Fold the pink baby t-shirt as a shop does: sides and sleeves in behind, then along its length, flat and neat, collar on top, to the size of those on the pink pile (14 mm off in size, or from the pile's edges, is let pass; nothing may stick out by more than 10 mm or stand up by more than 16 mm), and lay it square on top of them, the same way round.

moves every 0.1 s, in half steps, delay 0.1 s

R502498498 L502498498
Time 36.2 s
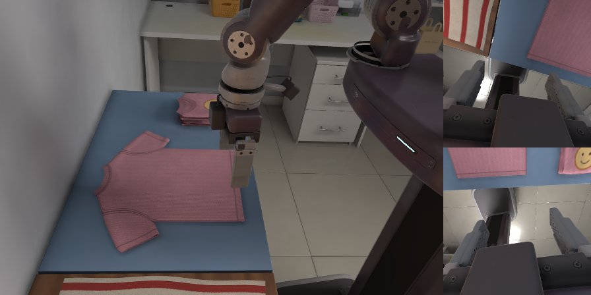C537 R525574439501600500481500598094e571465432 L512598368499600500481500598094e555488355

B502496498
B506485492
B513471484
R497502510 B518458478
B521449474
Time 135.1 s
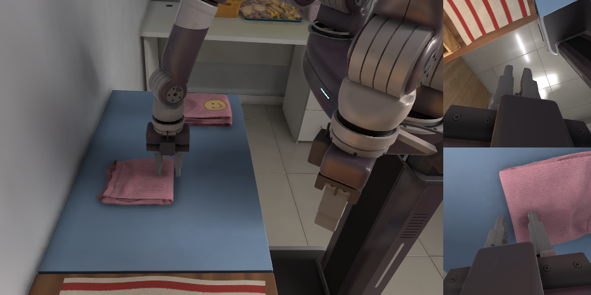C537 R478642410499600500400499492034e508524427 L543587329500600500552500585015e566470356

R502520502500498504500
R500518500500498504500
R502518502500500504497
R502516502500500504500
R502512502
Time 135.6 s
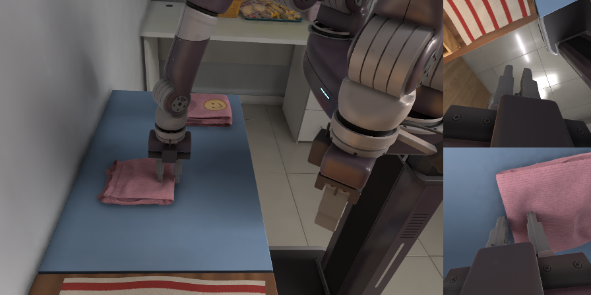C537 R478648410495600500400495491031e508528426 L543587329500600500552500585015e566470356

hold
hold
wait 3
R502500500
R502502500
R502504502
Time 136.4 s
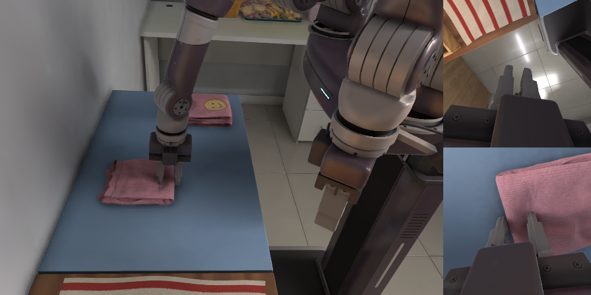C537 R478649410495600500401495491031e508529426 L543587329500600500552500585015e566470356

R502504502
R500504502
hold
R502502502
hold
R502502502
R502504502
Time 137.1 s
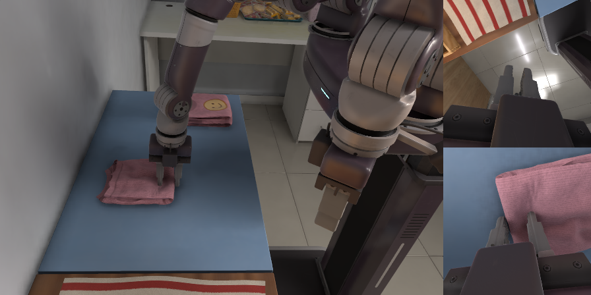C537 R478650410495600500401495491031e508530426 L543587329500600500552500585015e566470356

hold
hold
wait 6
R502504502500500502500
R502504502500500506500
R502504502499500508500
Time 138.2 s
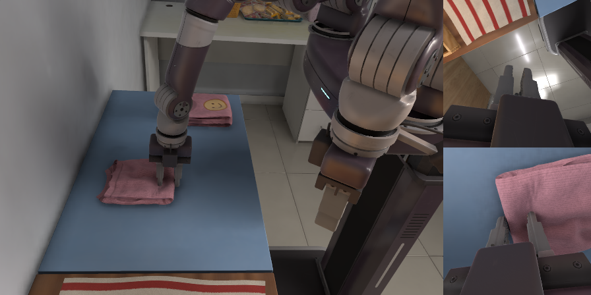C537 R478650410493600500401493491031e508530425 L543587329500600500552500585015e566470356

R502504502499500508500
R504504502500500506500
hold
R502502502500500500497
R500502502
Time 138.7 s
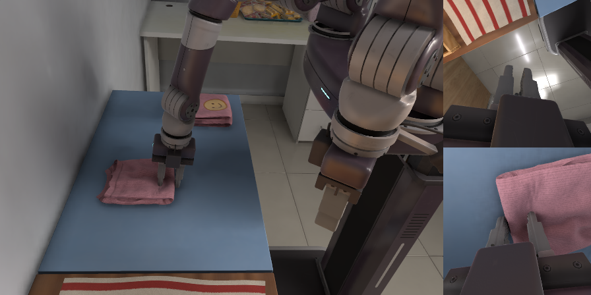C537 R478650410488599499401488491031e509529425 L543587329500600500552500585015e566470356

R498502502500500500494
R498502502
R500504502500500500495
R500504502
R500502502500500498495
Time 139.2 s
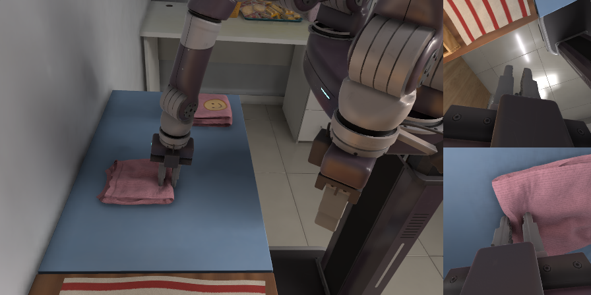C537 R477650410487599499401487491020e508530425 L543587329500600500552500585015e566470356

R498502502
R498504502500500498495
R498504502
R500504504500500500496
R500504504
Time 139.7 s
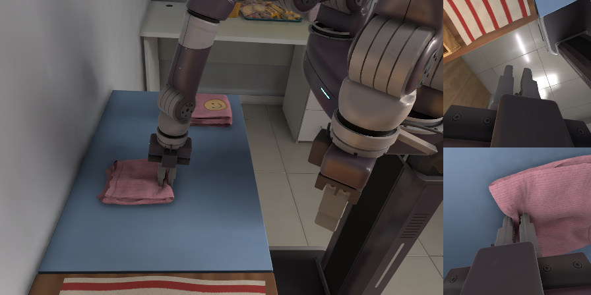C537 R475650409488599499401488491010e508530425 L543587329500600500552500585015e566470356

R500504502500500500497
R498504502
hold
hold
hold
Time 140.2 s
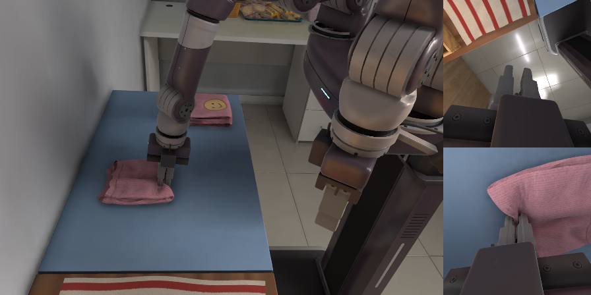C537 R475650409487599499401487491008e508530425 L544587329500600500552500585015e566470356

R500502502
hold
R500504502
hold
R502504504
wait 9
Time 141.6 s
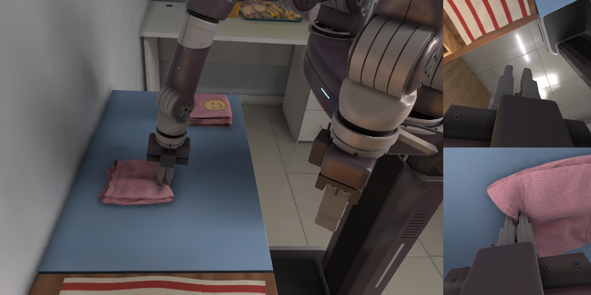C537 R475650409487599499401487491007e508530425 L543587329500600500552500585015e566470356

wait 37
R500494502
R498488502500500498500
R496484502500500496500
R494478502502502496500
R492472501
R492470501500500498500
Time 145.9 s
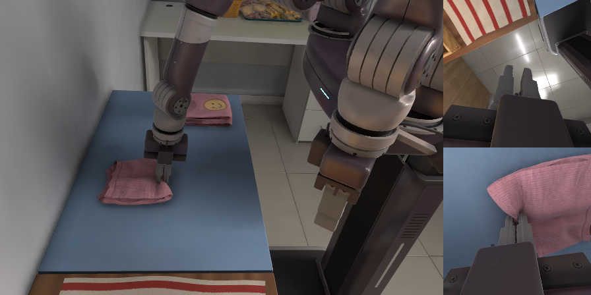C537 R473646409490599500401490492006e508527426 L543587329500600500552500585015e566470356

R490470503500500496500
R488468501500500496500
R488466501500500496500
R486464501500500496500 L502498502
R484462501500500496500
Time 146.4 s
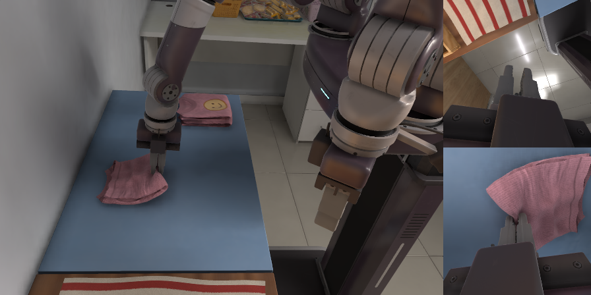C537 R470638409493600500401493491006e508522428 L543587329500600500552500585015e566470356

R482462501500500496500
R482464501
R480462500500500496500
R478462500
R478462500500500496500
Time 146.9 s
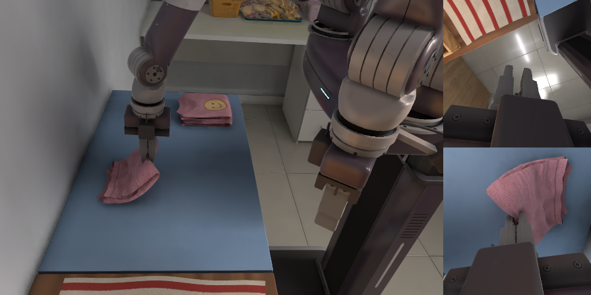C537 R465628409496600500400496491006e508519430 L543587329500600500552500585015e566469356

R480462500
R482462501500500498500
R484462503500500498500
R484462503500502498500
R486464503500502498500
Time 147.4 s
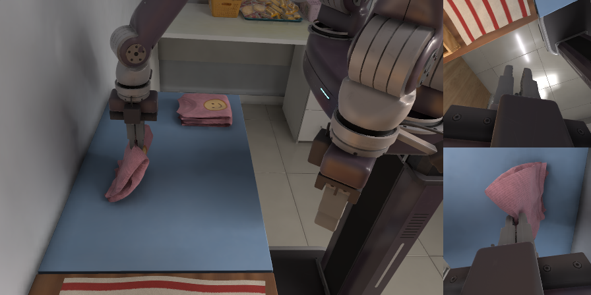C537 R459619409499600500400499492006e508516432 L543587329500600500552500585015e566469356

R488464503500502498500
R490466505
R490466503500502500500
R492470503
R494472504500502498500
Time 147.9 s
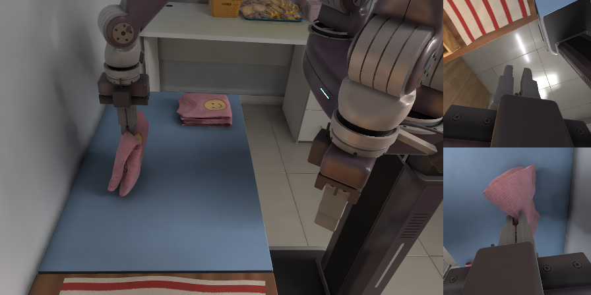C537 R456610409500600501400500493006e508514434 L543587329500600500552500585015e566469356

R494476504
R496480504
R498488504
hold
hold
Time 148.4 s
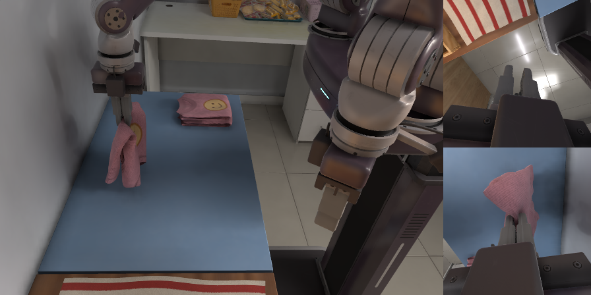C537 R454606410501600501400501494006e508513434 L543587329500600500552500585015e566469356

hold
hold
hold
hold
hold
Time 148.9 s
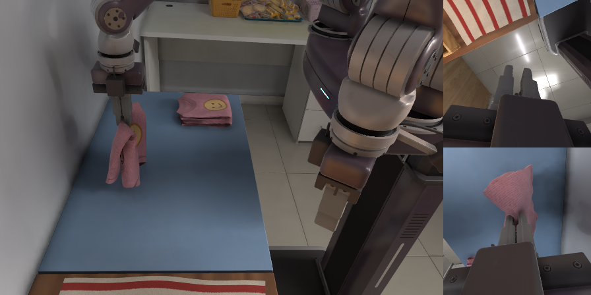C537 R454606410501600501400501494006e508513434 L543587329500600500552500585015e566469356

hold
hold
hold
hold
hold
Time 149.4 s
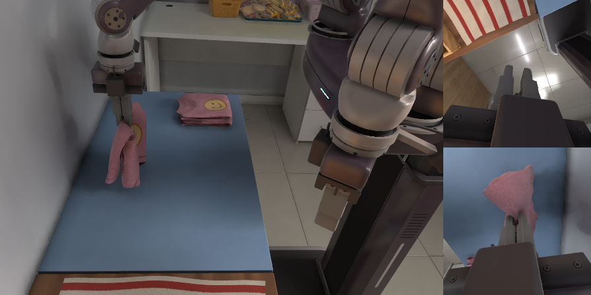C537 R454606410501600501400501494006e508513434 L543587329500600500552500585015e566469356

hold
hold
hold
hold
hold
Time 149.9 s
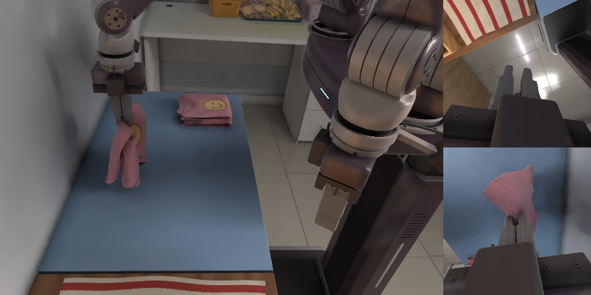C537 R454606410501600501400501494006e508513434 L543587329500600500552500585015e566469356

hold
hold
hold
hold
hold
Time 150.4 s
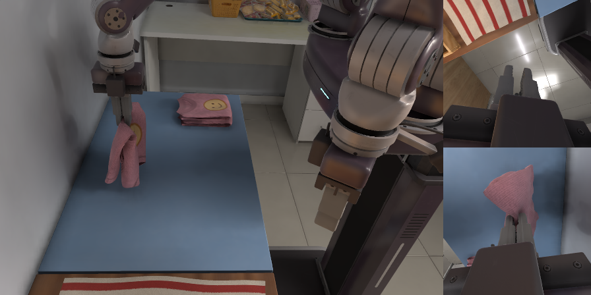C537 R454606410501600501400501494006e508513434 L543587329500600500552500585015e566469356

hold
hold
hold
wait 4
R502496506500506500500
R501496512500510500500
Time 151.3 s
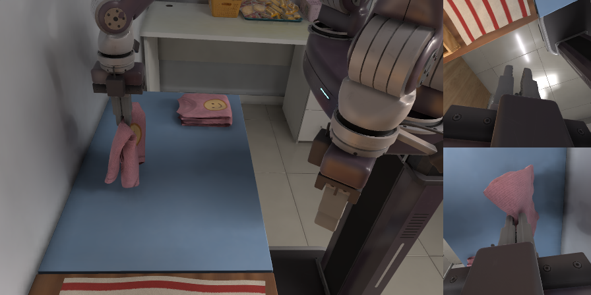C537 R454606410501600501400501494006e508513435 L543587329500600500552500585015e566469356

R501498514500514500500
R501498516500514500500
R503498518500516500500
R503498518500518500500
R502498520500520500500
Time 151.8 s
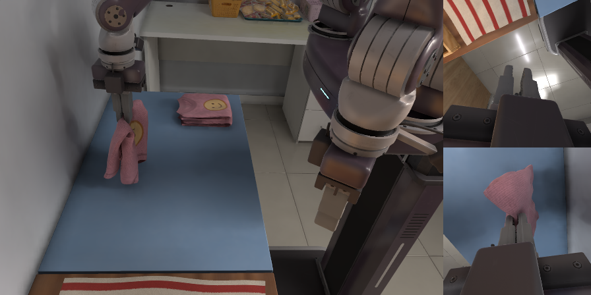C537 R454606413501600501400501507006e508511437 L543587329500600500552500585015e566469356

R500496522500522502500
R500498524500524502500
R500498524500524500500
R500498524500524500500
R500498526500526500500
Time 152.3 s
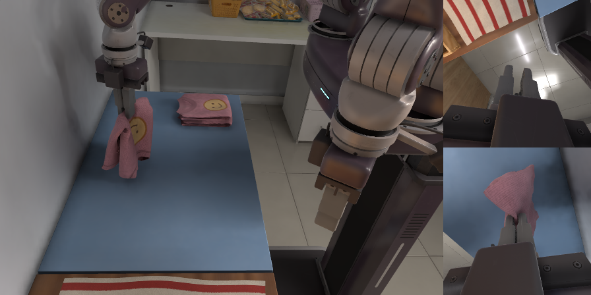C537 R454606419500600501404500528006e507509439 L543587329500600500552500585015e566469356

R502498528500528500500
R502498530500530500500
R502498530500530500500
R500498530500530500500
R500496530500532500500
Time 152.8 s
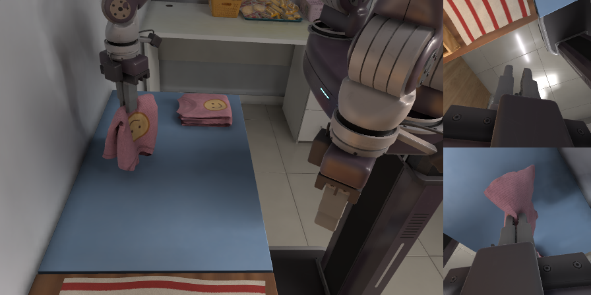C537 R454606426500600501414500551006e507507443 L543587329500600500552500585015e566469356

R502498532500532500500
R502498532500534500490
R502498532500534500500
R501498534500534500500
R501498536500536500500
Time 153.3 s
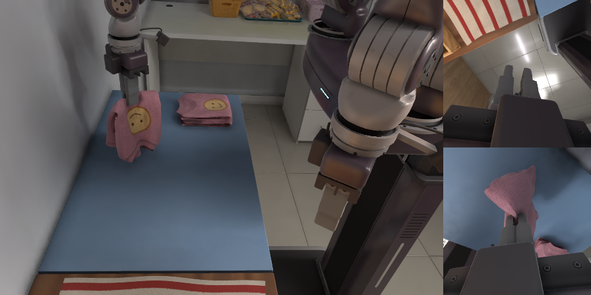C537 R454606433501600500433500574005e506506448 L543587329500600500552500585015e566469356

R501498536500536500500
R503498536500536500500
R503498534500538500500
R501496534500538500500
R501496536502538500500
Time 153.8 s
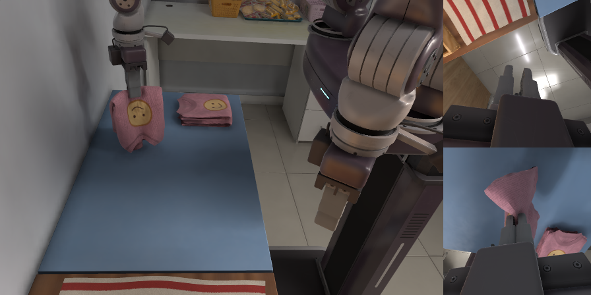C537 R454606442501600500461500592005e506504453 L543587329500600500552500585015e566469356

R501498536502538500500
R501498536500538500500
R503498536500538500500
R503498538500538500500
R503498536500538500500
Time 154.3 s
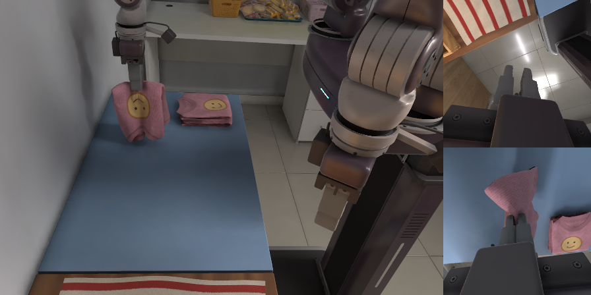C537 R454606451501600501495499600005e505503458 L543587329500600500552500585015e566469356

R503498536500538502500
R503498536500538502500
R501498536500538500500
R501498536500538500500
R503498536500538500500
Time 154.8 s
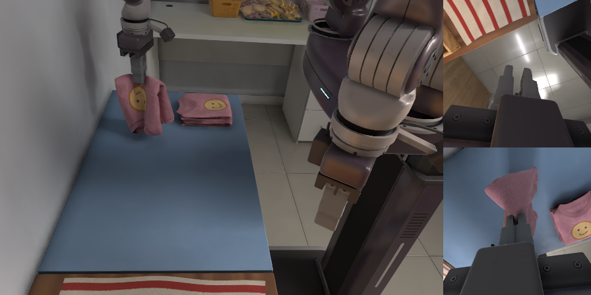C537 R454606461501600500529500596005e505502463 L543587329500600500552500585015e566469356

R503498534500536500500
R503498534502536500500
R503498534502536500500
R503498534500536500500
R503498532500534500500
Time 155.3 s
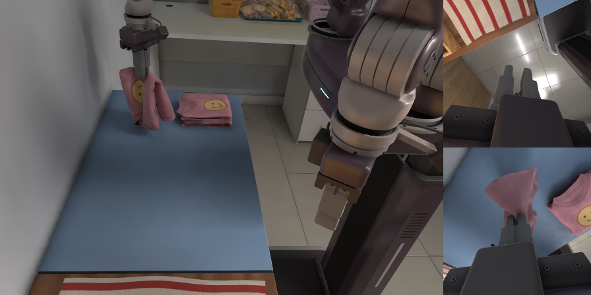C537 R454606470501600501558499581005e505502468 L543587329500600500552500585015e566469356

R503496532500534500500
R504496530500534500500
R504498530500532502500
R504498530500530502500
R504498528500530500500
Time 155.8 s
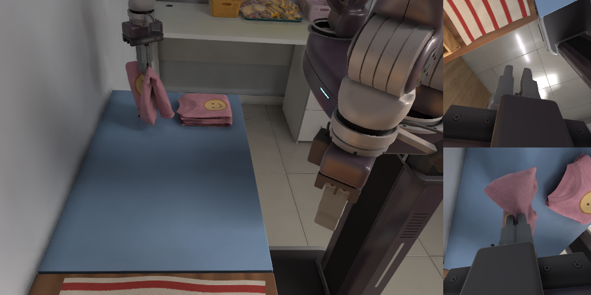C537 R455606478500600500580500561005e506501473 L543587329500600500552500585015e566469356

R504498528500530500500
R504498526500528500500
R504498524502528500500
R504498524502526500500
R504498522500524500500
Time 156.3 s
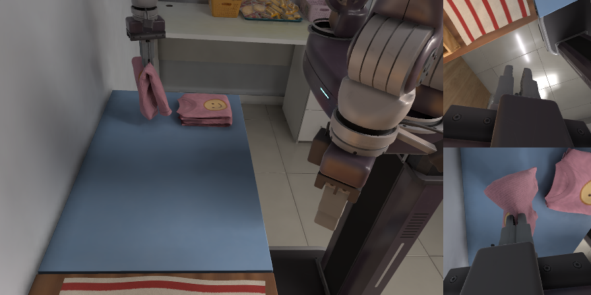C537 R455606485501600501593499538005e506502477 L543587329500600500552500585015e566469356

R502498522500524500500
R502498522500524500500
R504498520500520500500
R505498516500518500500
R503498516500518500500
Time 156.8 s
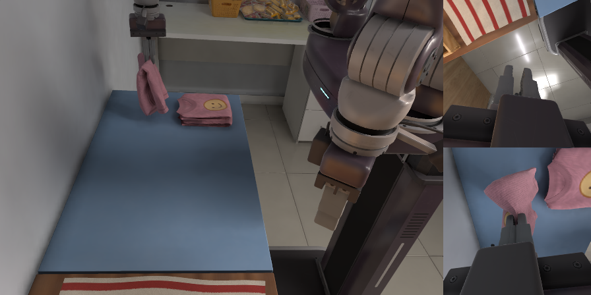C537 R456606490501600500598499519005e506502480 L543587329500600500552500585015e566469356

R503498514500516502500
R503498514500514502500
R503498510500512500500
R502498506
hold
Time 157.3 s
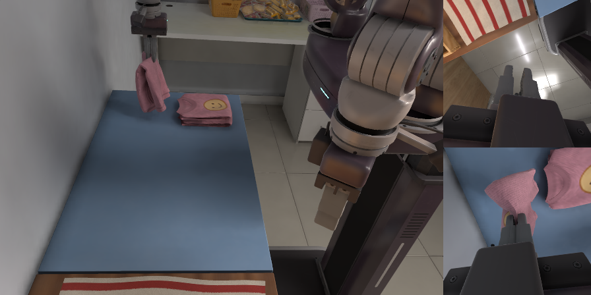C537 R456606493501600500600499506005e506502482 L543587329500600500552500585015e566469356

hold
hold
hold
hold
R502498500500502500500
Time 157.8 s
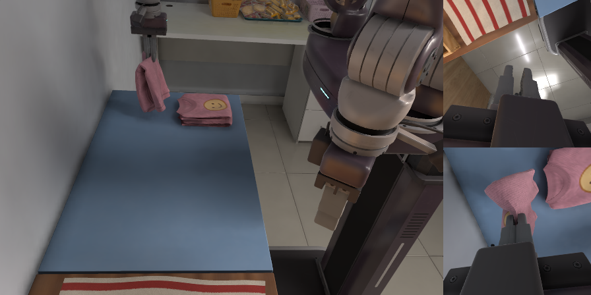C537 R456606493501600500600499506005e506502482 L543587329500600500552500585015e566469356

hold
hold
hold
hold
hold
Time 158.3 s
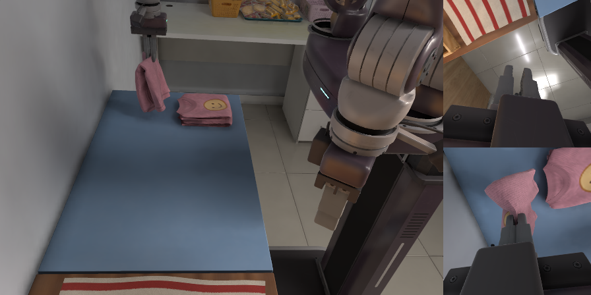C537 R456606493501600500600499505005e506502482 L543587329500600500552500585015e566469356

hold
hold
hold
hold
hold
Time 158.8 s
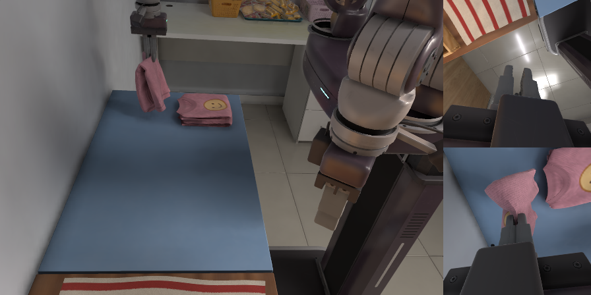C537 R456606493501600500600499505005e506502482 L543587329500600500552500585015e566469356

hold
hold
hold
R504498502501500508500
R506500502503500514500
R506500500505500518500
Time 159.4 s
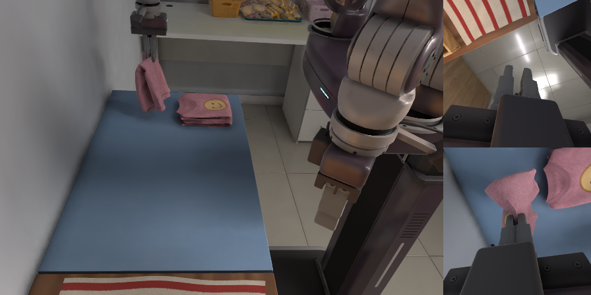C537 R456606494497600501600503506005e507500482 L543587329500600500552500585015e566469356

R506500500505500518500
R504500500505500518500
R504500500505500518500
R504500500505500518500
R506500500503500518500
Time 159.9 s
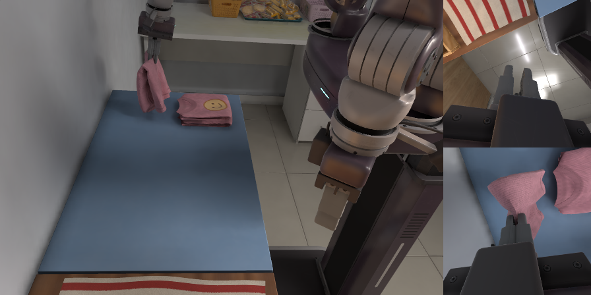C537 R457607494481598505598518506005e510495481 L543587329500600500552500585015e566470356

R506500500503500518500
R506500498503500518500
R504500496503500518500
R506502502505500518500
R505500508507500517500
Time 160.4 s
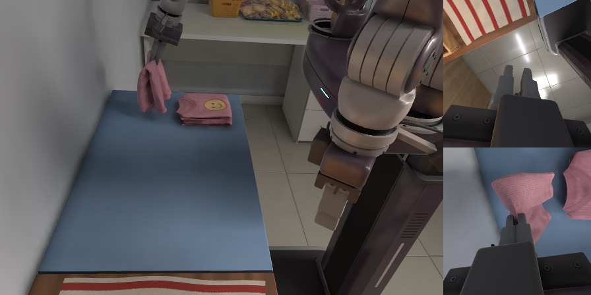C537 R458607493466594508594534507005e512493481 L543587329500600500552500585015e566470356

R506500504507500517500
R504502498505500518500
R504502496503500518500
R508502499503500514500
R512504501503500510500
